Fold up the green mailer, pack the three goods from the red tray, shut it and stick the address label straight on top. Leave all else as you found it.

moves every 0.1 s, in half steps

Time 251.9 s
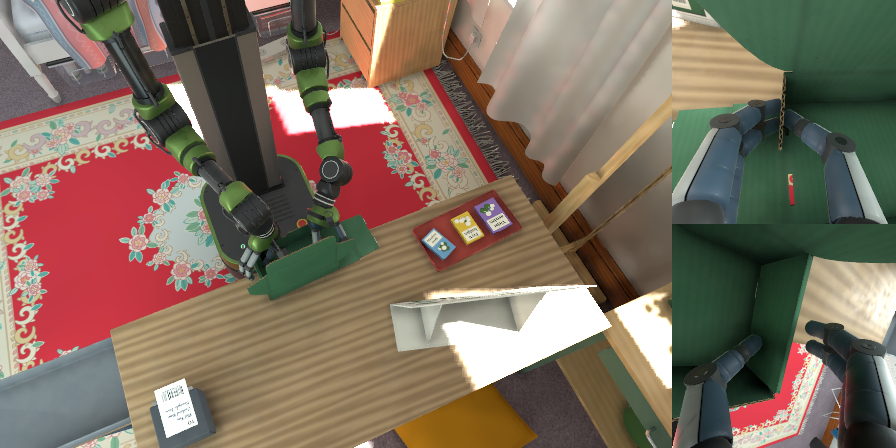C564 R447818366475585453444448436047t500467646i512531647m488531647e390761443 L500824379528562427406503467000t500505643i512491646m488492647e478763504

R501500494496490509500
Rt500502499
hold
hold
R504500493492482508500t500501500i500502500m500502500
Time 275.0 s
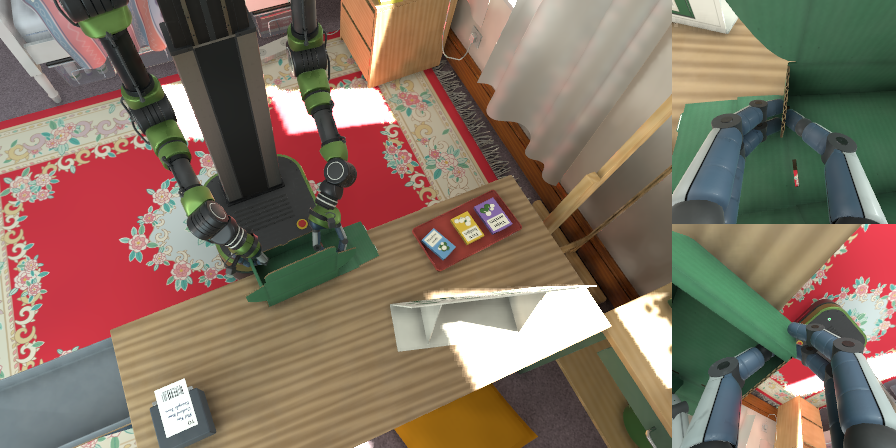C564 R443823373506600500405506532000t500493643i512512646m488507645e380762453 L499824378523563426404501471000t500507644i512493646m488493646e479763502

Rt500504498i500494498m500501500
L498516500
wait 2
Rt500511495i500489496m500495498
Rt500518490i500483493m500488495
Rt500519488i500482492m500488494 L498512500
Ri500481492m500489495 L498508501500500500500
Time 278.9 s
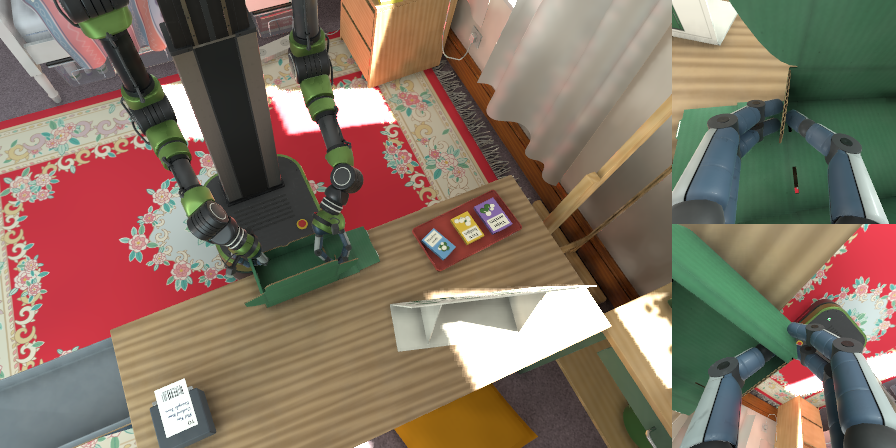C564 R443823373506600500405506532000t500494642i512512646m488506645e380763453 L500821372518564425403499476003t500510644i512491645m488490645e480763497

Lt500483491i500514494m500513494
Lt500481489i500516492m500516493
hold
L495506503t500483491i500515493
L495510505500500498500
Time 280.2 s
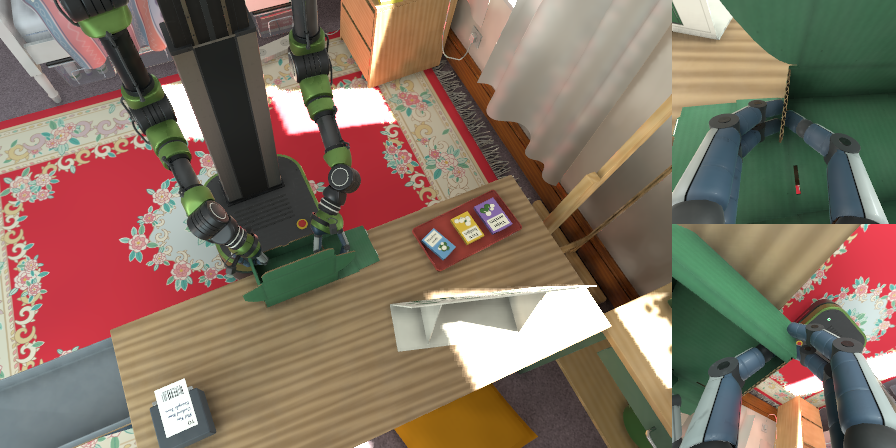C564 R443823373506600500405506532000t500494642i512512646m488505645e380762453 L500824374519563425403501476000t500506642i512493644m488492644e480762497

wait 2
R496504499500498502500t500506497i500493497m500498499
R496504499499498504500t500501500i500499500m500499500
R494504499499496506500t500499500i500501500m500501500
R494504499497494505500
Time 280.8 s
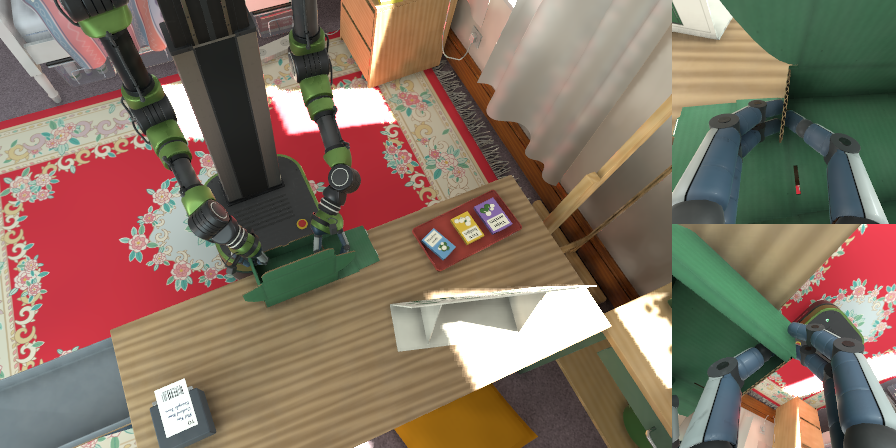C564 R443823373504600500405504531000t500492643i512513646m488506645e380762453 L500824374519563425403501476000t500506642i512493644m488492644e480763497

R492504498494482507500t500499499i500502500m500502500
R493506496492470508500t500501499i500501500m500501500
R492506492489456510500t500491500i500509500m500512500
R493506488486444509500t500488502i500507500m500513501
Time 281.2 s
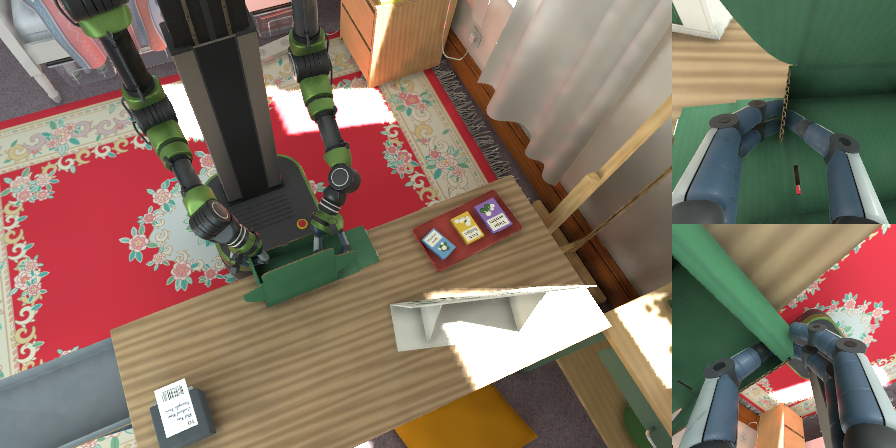C564 R442823373500600496401501517007t500488643i512515646m488509645e381762452 L500824374519563425403501476000t500506642i512493644m488492644e480763497

R496506481481434504500t500486502m500512501
R504506476478430499500t500489502m500506501
R507506471473436494500t500493502
R510504467465446490500t500495501i500501501
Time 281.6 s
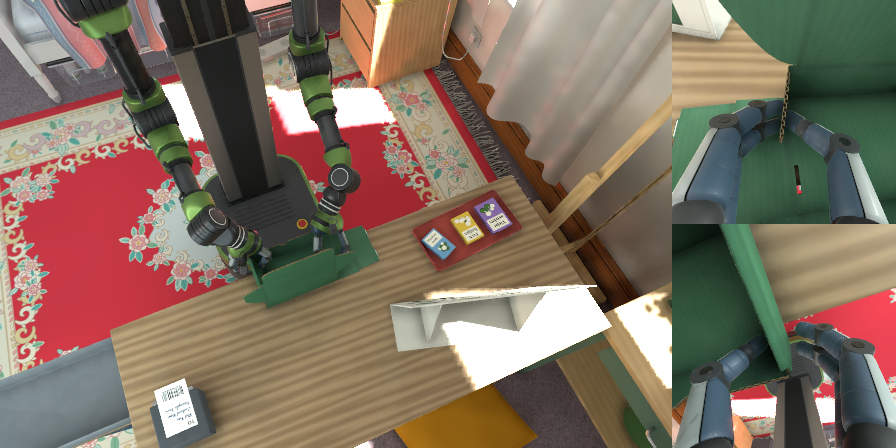C564 R442823369503599484402500478030t500473645i512521646m488520646e382762450 L500824373519563425403501476000t500506642i512493644m488492644e480763497

R512504468458462486500t500506498i500496499m500496499
R511506470450478484500t500516495i500491497m500491497
R511506470449490482500t500523492i500485495m500485495
R512504468449496480500t500522491i500485494m500485494
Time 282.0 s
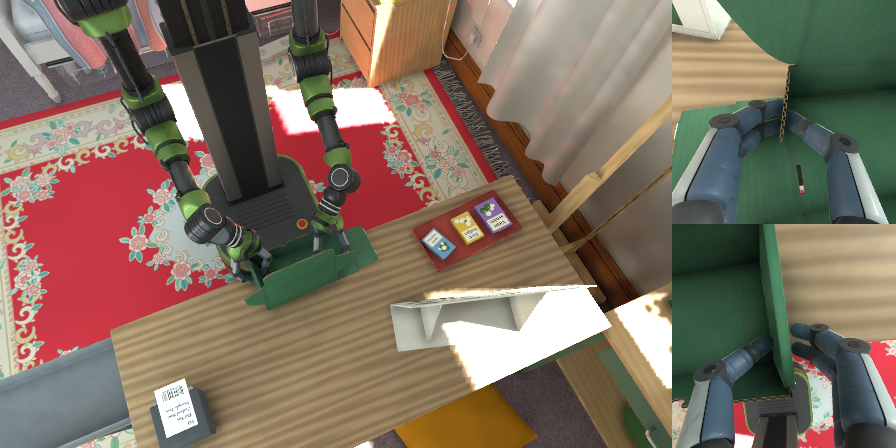C564 R445824363516590460408499462012t500484642i512513644m488514644e379763454 L500824373519563425403501476000t500506642i512493644m488492644e480763497

R514502466453500481500t500514495i500489497m500487496
R516500467457500482500t500501501i500494499m500493499
R516500467461500482500t500495504i500500501m500498501
R516498467465500483500m500498500
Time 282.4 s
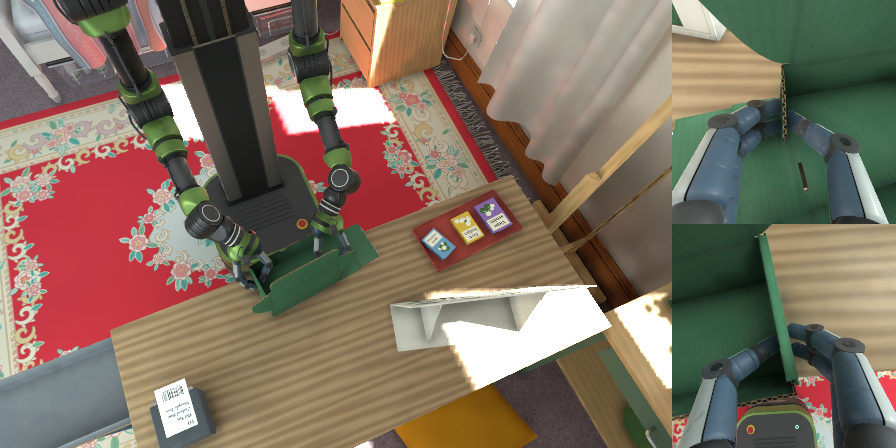C564 R447823357525575439408499461007t500489642i512512645m488514645e377763458 L500824373520563425403501476000t500506642i512491645m488493644e480763496

R515500464470500487500t500500499m500498499
R515498464474502488500t500504497i500498499
R515498462476500490500t500505497
R514498466480500491500i500498499
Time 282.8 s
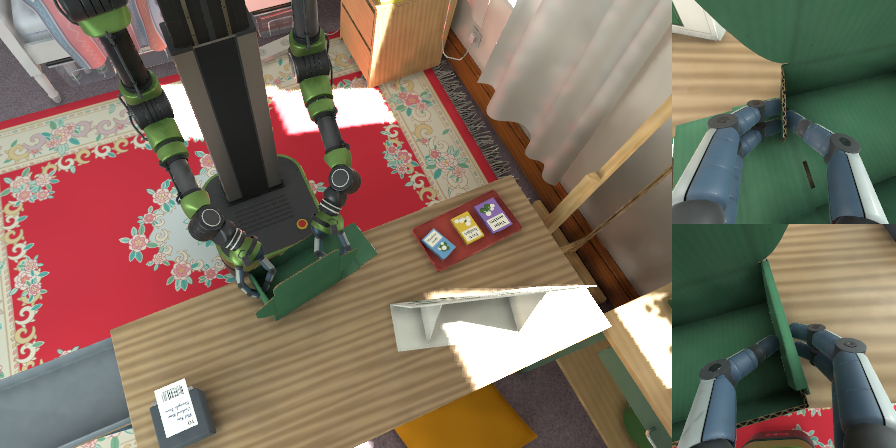C564 R450822351530563428408500462010t500488641i512513645m488516645e378763457 L500824373520563425403501476000t500506642i512491645m488493644e481763496

R510500476485500492500 Lt500483491i500518492m500513494
Ri500497499m500495498 L495516505
Rt500503499m500494498
Ri500496498m500493497
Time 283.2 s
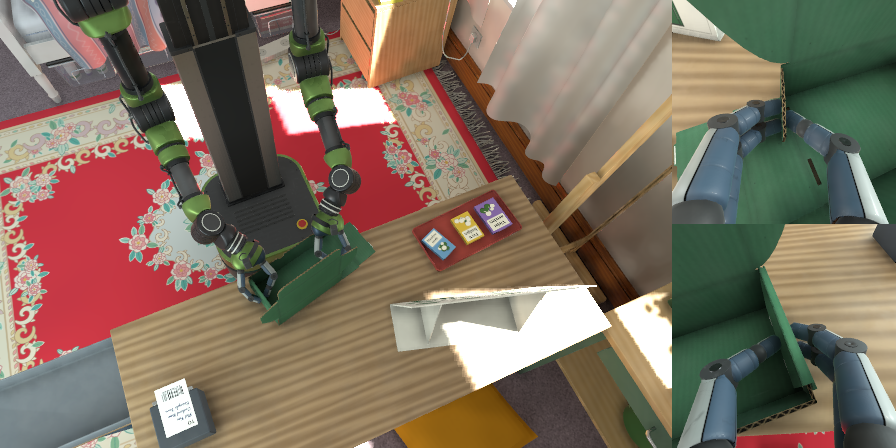C564 R451822348531557424408500462009t500489641i512513645m488517645e379763455 L500824373520563425403501475000t500506642i512491645m488493644e481763497

Ri500495498m500492497
Rt500503499m500491497
Rt500503498i500495498m500490497
Rt500503498i500494498m500490497
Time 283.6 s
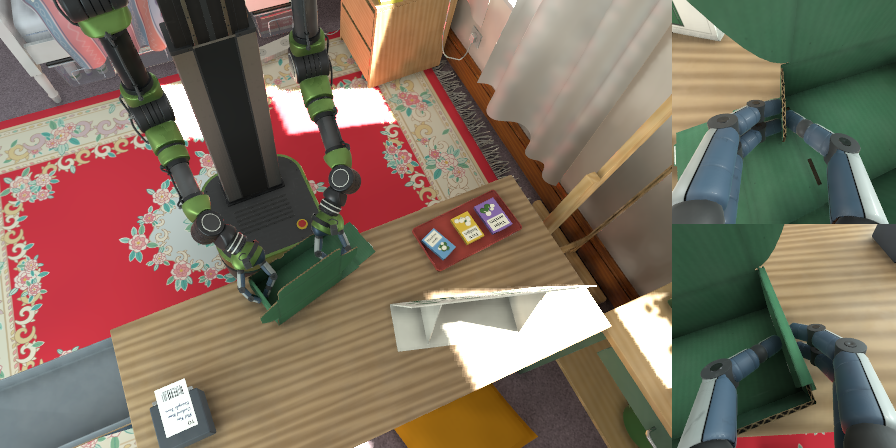C564 R451822348531557424408500462007t500490641i512512645m488516645e379763455 L500824373520563425403501475000t500506642i512491645m488493644e481763497

Rt500503498m500489496
Ri500494498m500489496
Rt500503499m500488496
Rm500488496
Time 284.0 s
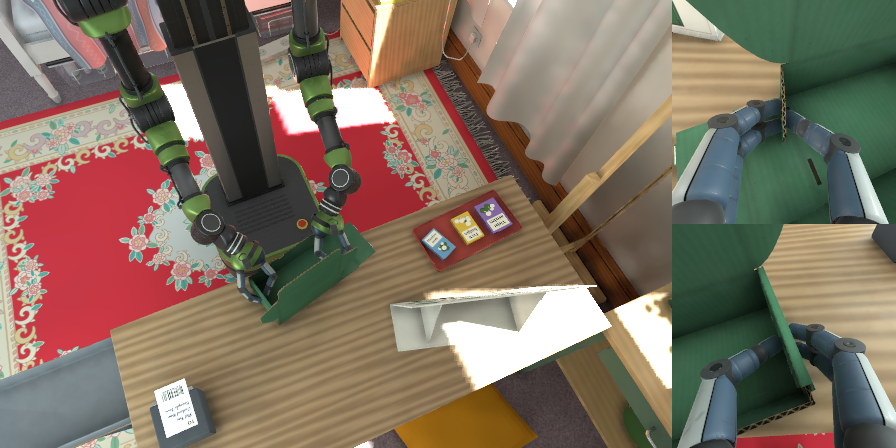C564 R451822348531557424408500462006t500490640i512511644m488515645e379763455 L500824373520563425403501475000t500506642i512491645m488493644e480763497

R502502500502498500500t500501499i500497498m500490496
R500504500502492500500 L493518504
R497506497504484501500t500497500i500500498m500493496 L493520504
R493506496504480501500t500497500i500500498
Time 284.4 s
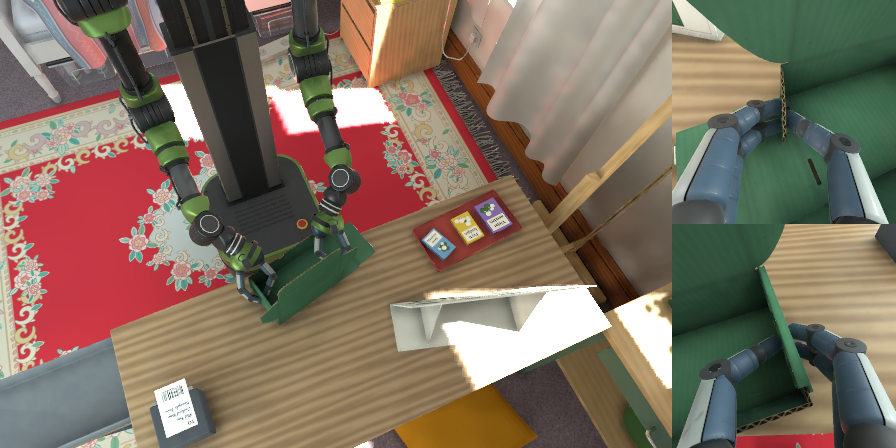C564 R451822347534557425409499459007t500489640i512512644m488514644e379763454 L500824373520563425403501475000t500506642i512491645m488493644e481762497

R491506496506478501500t500496500i500502499m500495497 L493522504
R491508494506476501500t500490503i500510501m500501499 L493524504i500517493
R489508493506476501500t500486504i500512503m500505501
R490508491504476501500t500483504i500512503m500510502 L493526504
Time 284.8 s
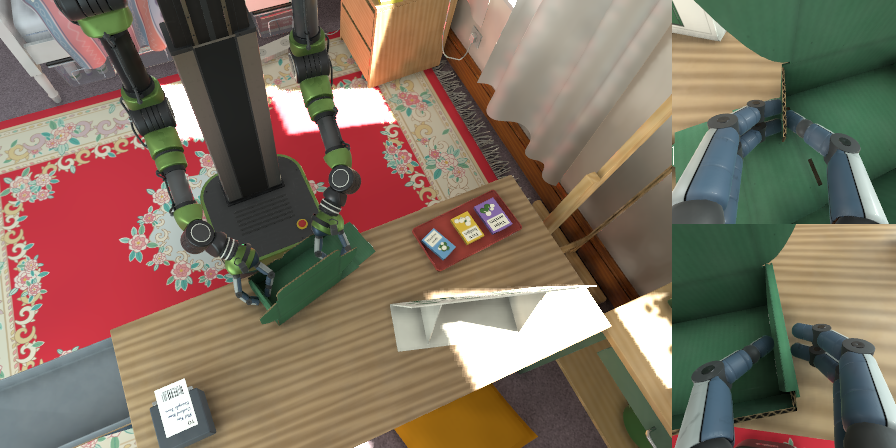C564 R450822347543559432416500446021t500478643i512519644m488514643e380762451 L500825373520563424403501476000t500506642i512491645m488493644e481762496

R492508490503480503500t500485503i500508502m500512503
R502506484502486500500t500489503i500505502m500510503 L495526505
R509504478t500493502i500503501
R517504473499498498500t500497501m500503501
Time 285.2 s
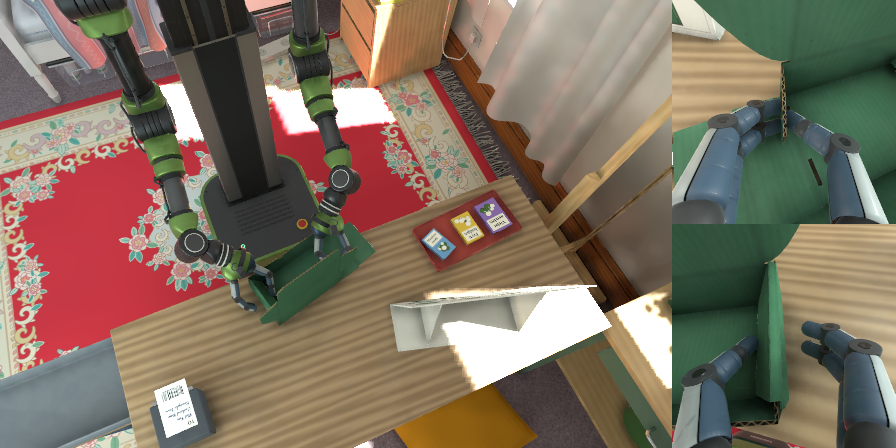C564 R450823345549561437421500439047t500463646i512527646m488526646e382762446 L500825373520563425403501476000t500506642i512491645m488493644e481762496

R520502470t500505499
R522502470497500497500t500507499
R522500470497500497500t500508499
R519500472t500507499
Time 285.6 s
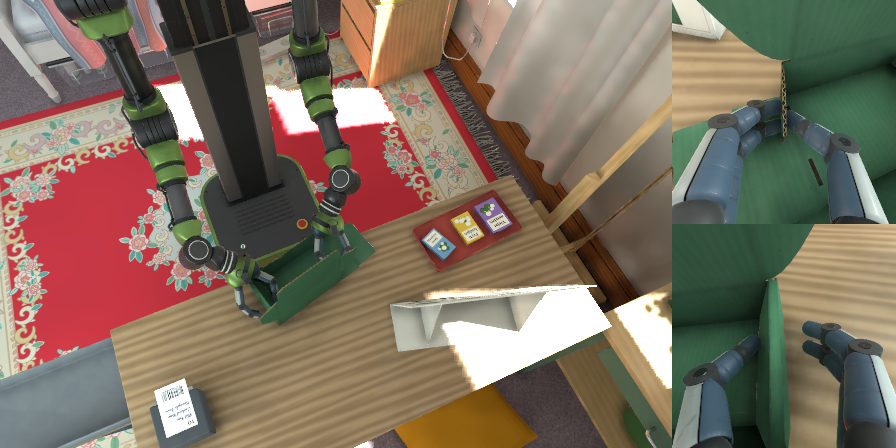C564 R454823340550559436421500439044t500467646i512528647m488527647e384761440 L500825373520563425403501476000t500506642i512491645m488493644e481762496

R520498470497500497500
R520498470t500504499
R517496471
R511498480t500503500
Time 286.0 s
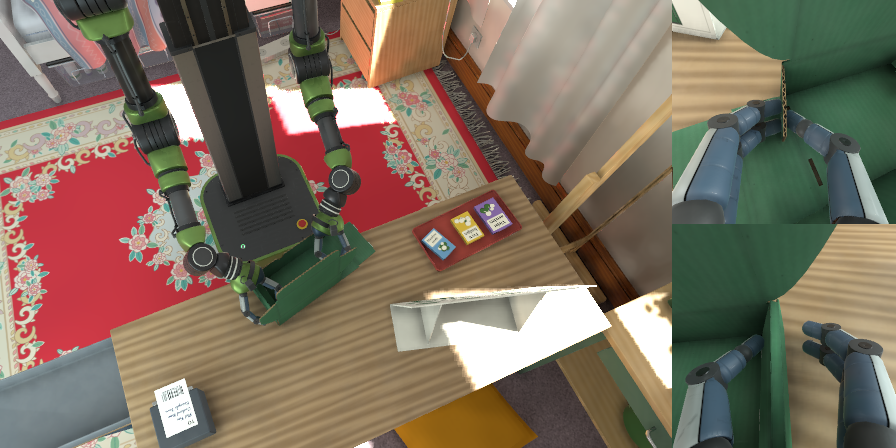C564 R457822335550557435421500439040t500470645i512528647m488527647e386760435 L500825373520563425403501476000t500506642i512491645m488493644e481762496

hold
hold
hold
R500504500
Rt500506499i500496499m500496499
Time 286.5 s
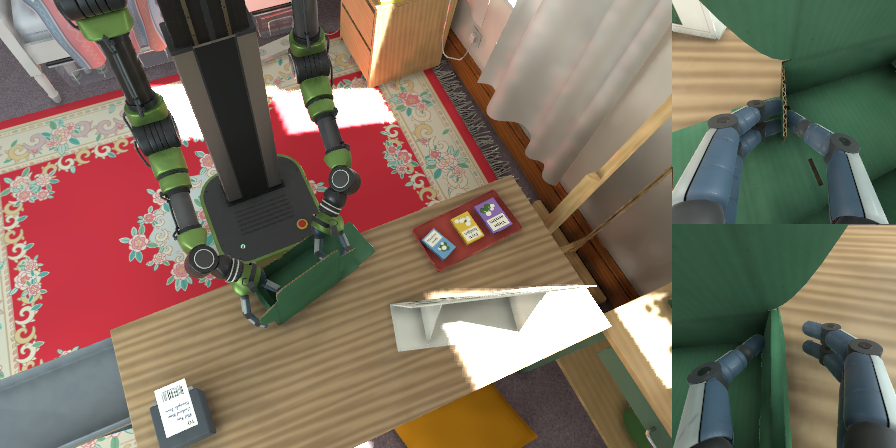C564 R458822334550557435421500439039t500471645i512528647m488527647e387759434 L500825373520563425403501476000t500506642i512491645m488493644e481762496

R502506500t500513497i500490498m500490498
R502506499t500515495i500488497m500488497
R504506499t500519493i500487496m500487496
Rt500514494i500491497m500491497
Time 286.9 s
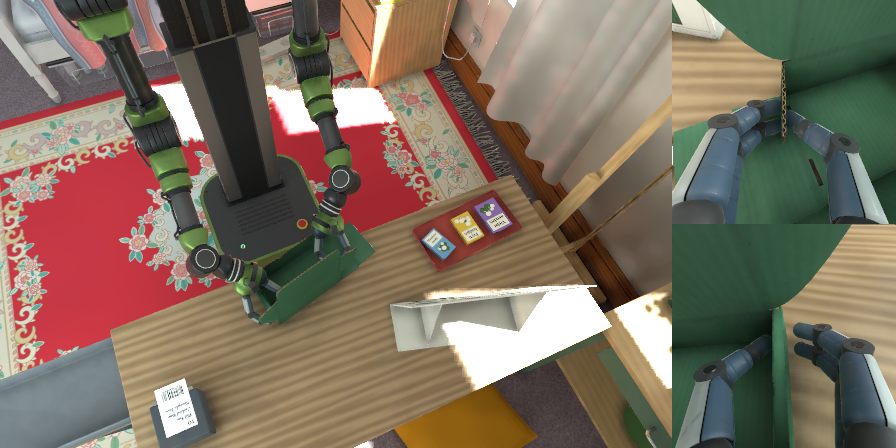C564 R459822335550557435421500439016t500483642i512516644m488516644e387759434 L500825373520563425403501476000t500506642i512491645m488493644e481762496

R500504500t500511495i500494498m500494498
R500504498t500506498i500498500m500498500
Rt500508497i500497499m500496499
R500504500
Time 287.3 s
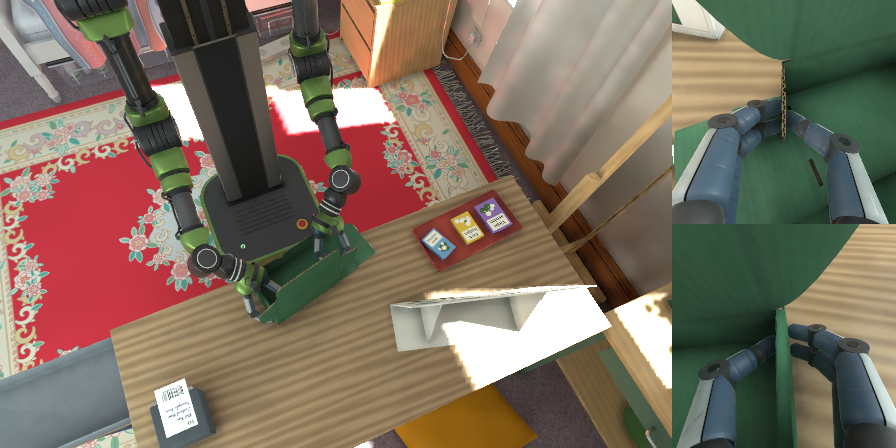C564 R459822335550557435421500439007t500488640i512512642m488512643e387759434 L500825373520563425403501476000t500506642i512491645m488493644e481762496

R500506500t500514495i500489497m500488497
R502506500
Ri500489497m500488496
R500506500t500514494i500487496m500486495
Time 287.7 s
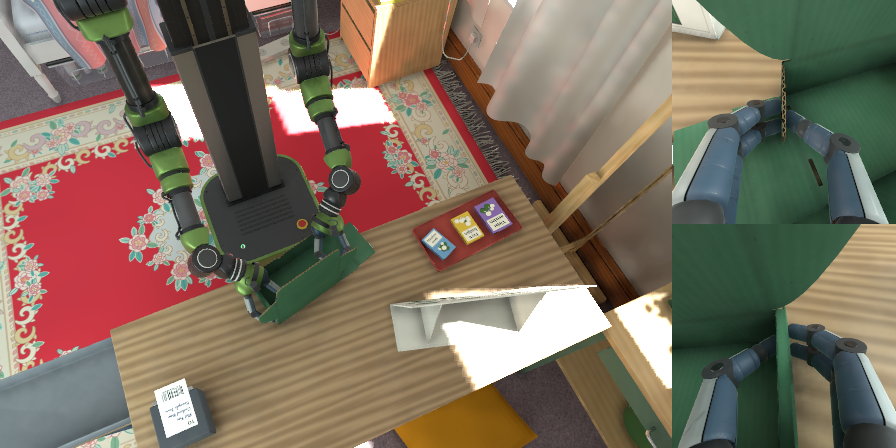C564 R459822335550557435421500439004t500490641i512511643m488512644e387759434 L500825373520563425403501476000t500506642i512491645m488493644e481762496

R500508500
R500512500i500487495
R502514500t500515493i500486494m500485494
R502516500
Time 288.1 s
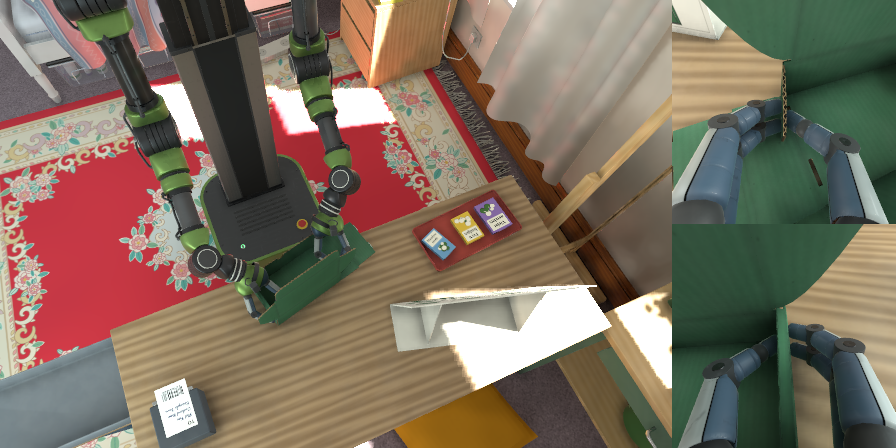C564 R459823335550557435421500439004t500491641i512511644m488511644e387759434 L500825373520563425403501476000t500506642i512491645m488493644e481762496

R502516500
R502516500
R502516500500498500500
hold
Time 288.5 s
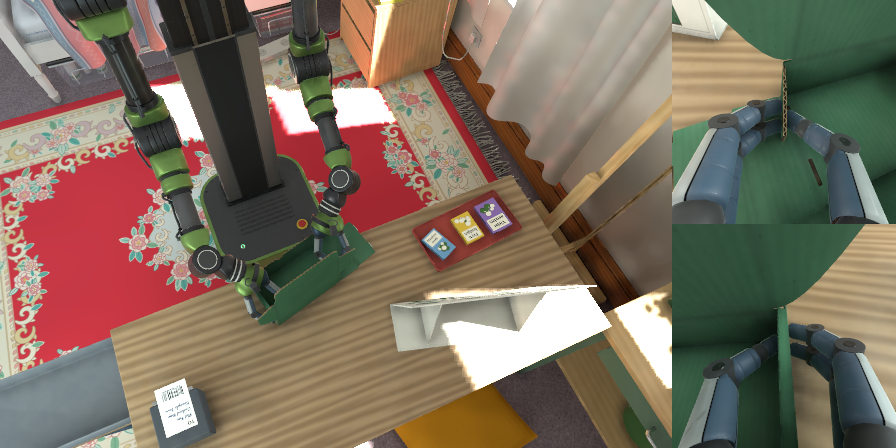C564 R459824335550557435421500439003t500491641i512511644m488511644e387759433 L500825373520563425403501476000t500506642i512491645m488493644e481762496

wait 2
R502518500 L495514503502502500500
R502520500 L496508501500502500500t500487494i500513495m500510496
R502524500 L498506501t500496498i500504499m500504499
R502526500i500487495m500487495 L498506501500500500500t500501500i500499500m500499500
